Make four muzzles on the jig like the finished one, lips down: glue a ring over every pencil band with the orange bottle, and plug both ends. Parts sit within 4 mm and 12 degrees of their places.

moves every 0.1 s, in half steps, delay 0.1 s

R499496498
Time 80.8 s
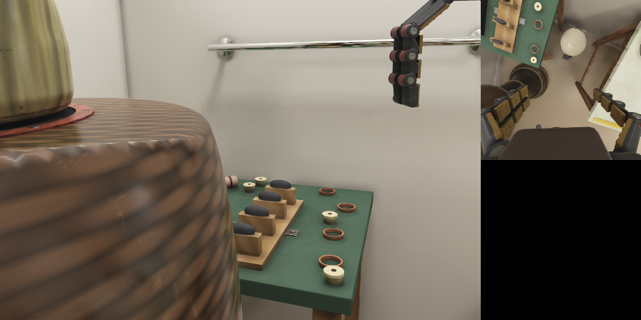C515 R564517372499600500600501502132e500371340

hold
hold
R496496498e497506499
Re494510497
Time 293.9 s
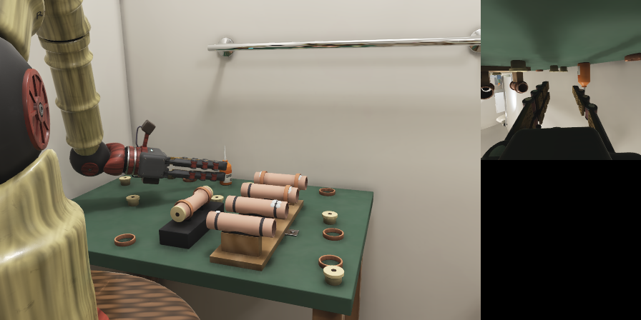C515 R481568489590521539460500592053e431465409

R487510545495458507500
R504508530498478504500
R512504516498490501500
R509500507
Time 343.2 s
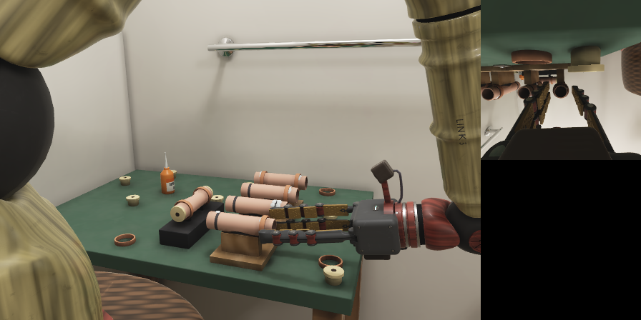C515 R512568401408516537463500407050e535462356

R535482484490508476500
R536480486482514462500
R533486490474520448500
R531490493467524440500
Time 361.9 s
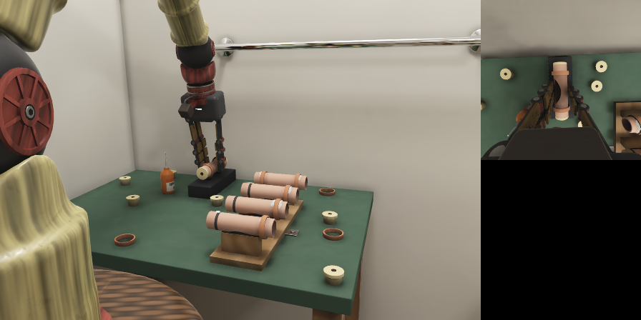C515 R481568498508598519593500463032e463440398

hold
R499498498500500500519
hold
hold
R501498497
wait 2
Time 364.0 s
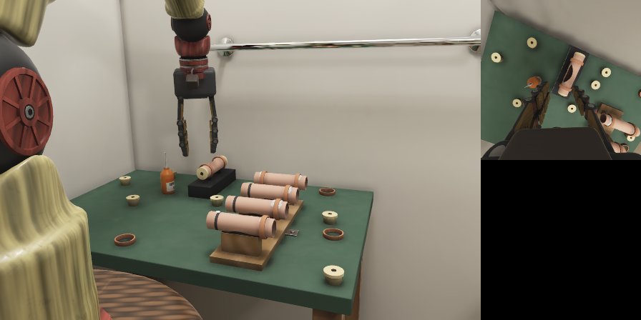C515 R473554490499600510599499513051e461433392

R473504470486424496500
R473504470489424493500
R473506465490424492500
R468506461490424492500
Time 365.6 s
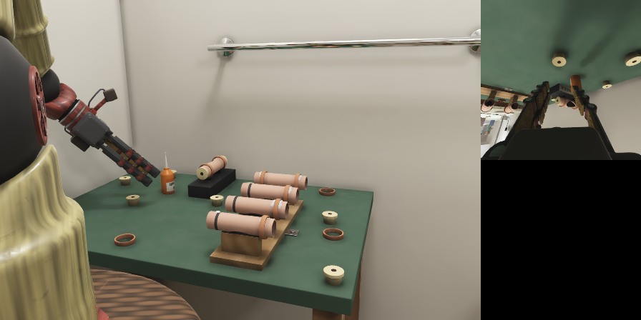C515 R443565477566569530457501590051e424438389

R495520531523466468500
R506514526517476478500
R514508520512488488500
R516506511
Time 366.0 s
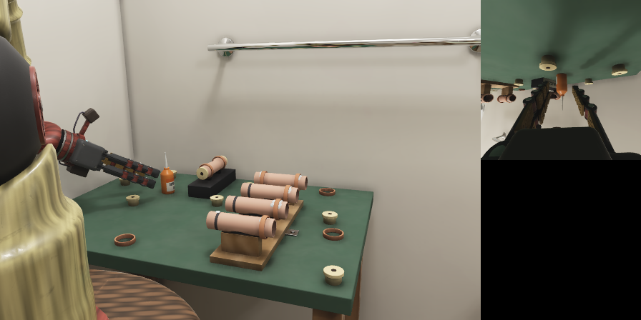C515 R442569483570548553439501579051e418448391

hold
hold
hold
hold
hold
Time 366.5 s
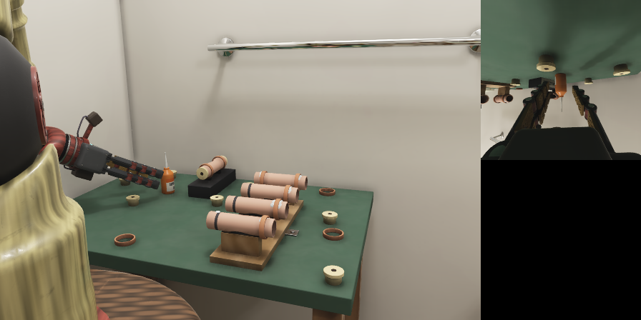C515 R443570484570547554438500579051e418450392

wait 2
R509500504
R518504510
R526508517
R527510519
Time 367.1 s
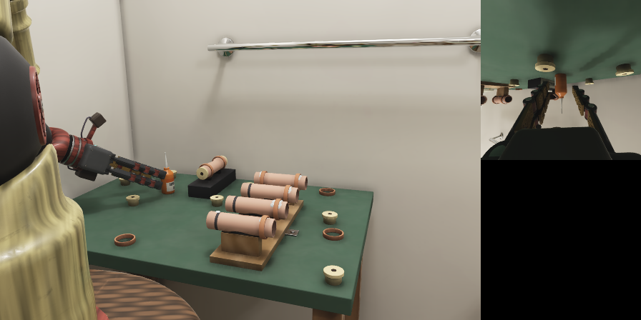C515 R445571486570547554438500579051e419451393

R528508521
R526508517
R524504514
R517502509500498500476
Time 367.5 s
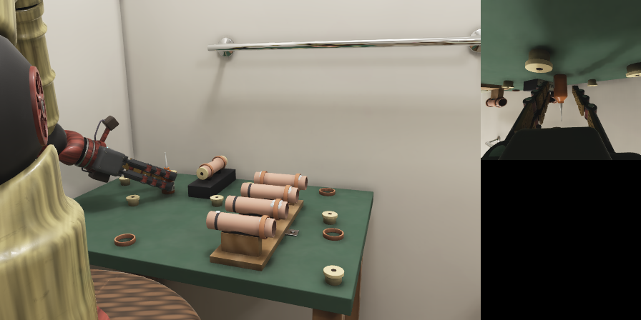C515 R451574490570547554438501579051e422454396

R507498505
R504498500
hold
hold
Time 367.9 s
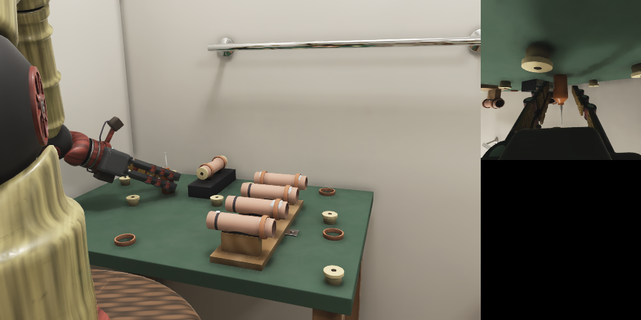C515 R452574491569547555438501578048e423454397

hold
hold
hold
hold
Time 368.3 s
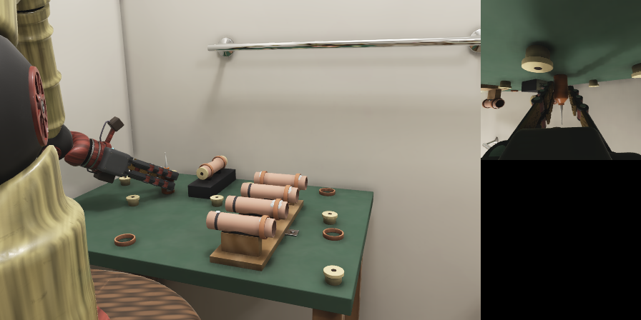C515 R452574491569547555438501578030e423454397

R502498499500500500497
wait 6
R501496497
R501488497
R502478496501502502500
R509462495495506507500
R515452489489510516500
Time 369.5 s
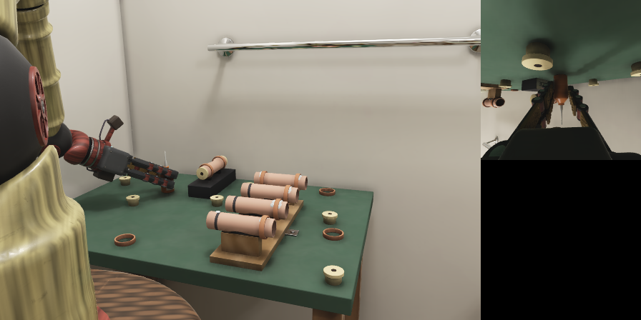C515 R452573491569547555438501578030e423453397

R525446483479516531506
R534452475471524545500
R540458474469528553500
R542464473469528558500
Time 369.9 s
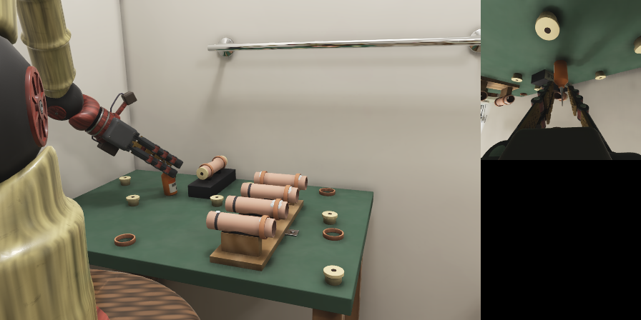C515 R456564488564566540447500585029e431440392

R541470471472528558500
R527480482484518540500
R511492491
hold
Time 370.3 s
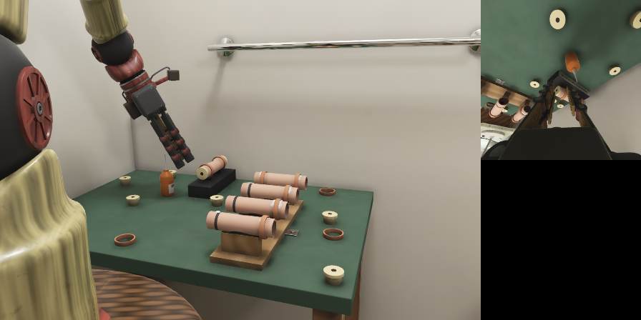C515 R464558483540590517463499593027e444430390

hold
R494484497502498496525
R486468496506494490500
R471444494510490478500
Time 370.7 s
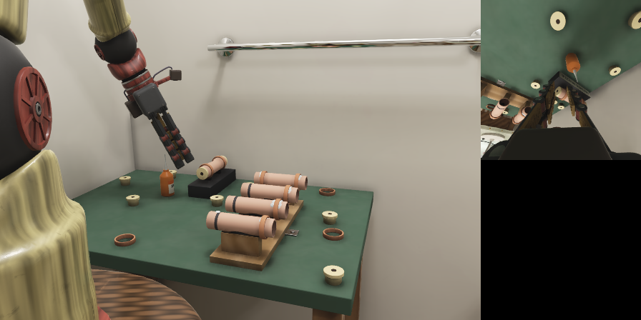C515 R463558483540590517462500593027e443429389

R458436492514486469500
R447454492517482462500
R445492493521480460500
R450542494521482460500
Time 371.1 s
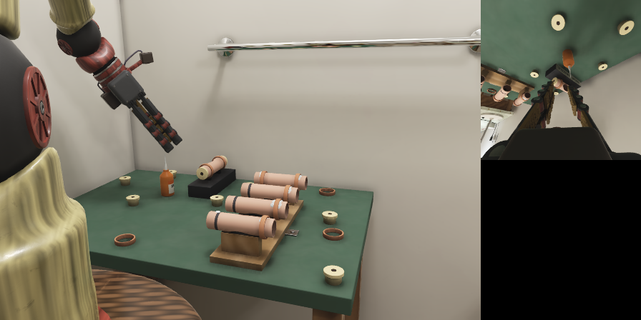C515 R457548482552581527455499589031e435426382

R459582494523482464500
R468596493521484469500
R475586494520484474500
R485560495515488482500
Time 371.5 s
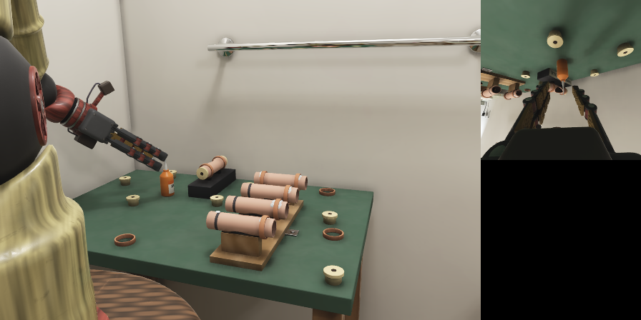C515 R447558481566560545444500583052e423438387

R493540492509494488500
R498516497
R501506497502498499500
hold
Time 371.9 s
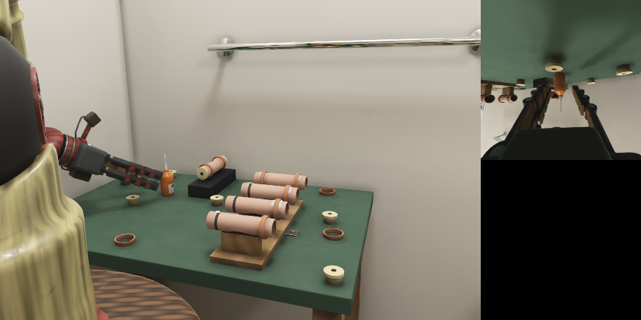C515 R444570480570547554439500579052e418448391

hold
hold
R508500502
R518504508
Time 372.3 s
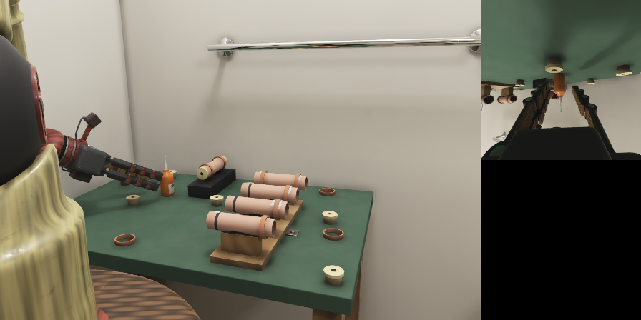C515 R444570480569547555438500578052e418448391

R526508513
R531510517
R530510520
R527508519
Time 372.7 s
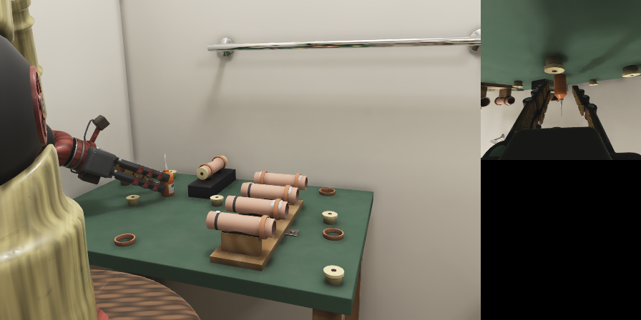C515 R448572483569547555438500579052e420450394

R521504513
R516502507500500500476
R509498504
hold
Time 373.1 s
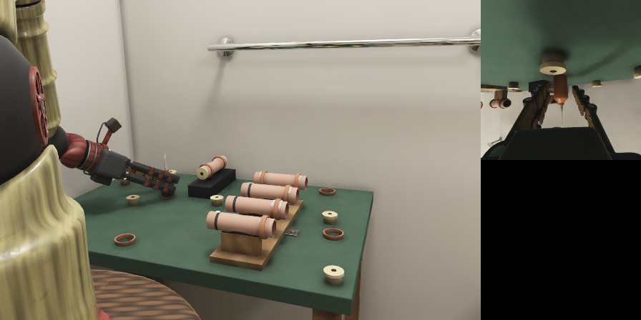C515 R452574486569547555438500579052e423452396

hold
hold
R502498499
hold
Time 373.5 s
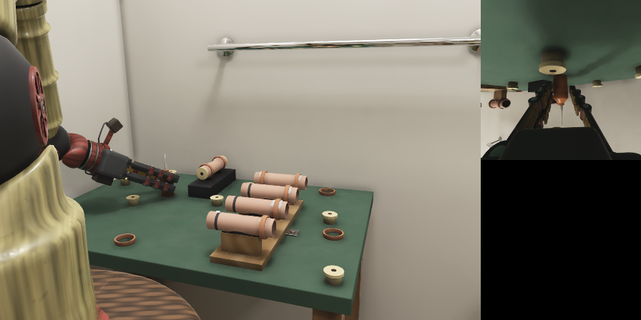C515 R453574487569547555438500579034e423452396

hold
hold
R502498499500500500497
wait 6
R502496496
R502490496
R502478496499502503500
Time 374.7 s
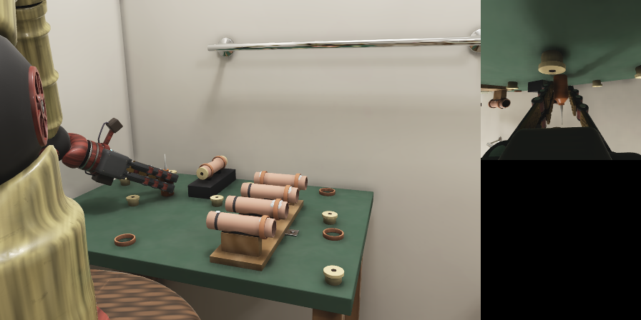C515 R453574487569547555438500579030e423453396

R507462496495504507500
R514452492489510516500
R526450485478516529500
R535452480471524542500
